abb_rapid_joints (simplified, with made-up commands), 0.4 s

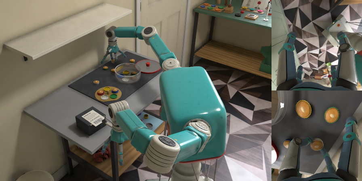R joints 87 99 -101 56 116 -80 38, 392 -731 46, -1 -1 -100, 40 -92 0, 31, tips 0 -22 123, 90 0 114, 0 22 124, -90 0 114. L joints 124 77 -94 126 -62 81 -21, 372 227 146, 1 0 -100, 0 -100 0, 126, tips 0 73 123, 73 0 123, 0 -73 123, -73 0 123. Torso joints 258. Base. Camera 369 1126 1081, -6 -82 -57, -100 7 0
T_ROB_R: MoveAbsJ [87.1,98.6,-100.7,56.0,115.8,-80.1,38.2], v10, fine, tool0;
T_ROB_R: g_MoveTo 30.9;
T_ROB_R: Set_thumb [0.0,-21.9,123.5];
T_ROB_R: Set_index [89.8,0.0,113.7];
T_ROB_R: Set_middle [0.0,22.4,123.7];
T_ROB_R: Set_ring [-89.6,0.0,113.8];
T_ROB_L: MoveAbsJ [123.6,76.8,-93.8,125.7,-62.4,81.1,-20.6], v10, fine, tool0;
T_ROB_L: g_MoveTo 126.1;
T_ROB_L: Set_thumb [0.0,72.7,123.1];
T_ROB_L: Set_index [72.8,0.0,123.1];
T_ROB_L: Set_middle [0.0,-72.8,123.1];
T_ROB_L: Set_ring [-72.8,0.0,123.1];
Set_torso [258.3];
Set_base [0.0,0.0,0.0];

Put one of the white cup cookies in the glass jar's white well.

T_ROB_R: MoveAbsJ [94.2,112.1,-94.2,85.7,107.2,-85.7,41.1], v300, fine, tool0;
T_ROB_R: g_MoveTo 16.3;
T_ROB_R: Set_thumb [0.0,-14.4,120.8];
T_ROB_R: Set_index [82.3,0.0,118.5];
T_ROB_R: Set_middle [0.0,11.7,119.9];
T_ROB_R: Set_ring [-82.1,0.0,118.6];
